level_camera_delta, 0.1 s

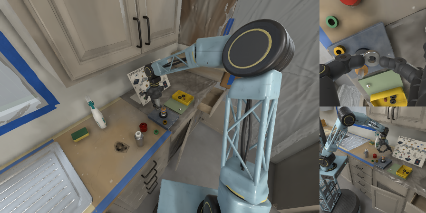R -35 582 611, -1 100 0, -41 -1 91, 25, tips 0 -27 158, 30 104 172, 0 22 160, -30 104 172. Base. Head 10 44. Camera 1641, 0 70 72, 100 0 0

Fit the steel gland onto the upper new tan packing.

R529478501499459500485t500507497i500495503m500490495r500495503 B500500500
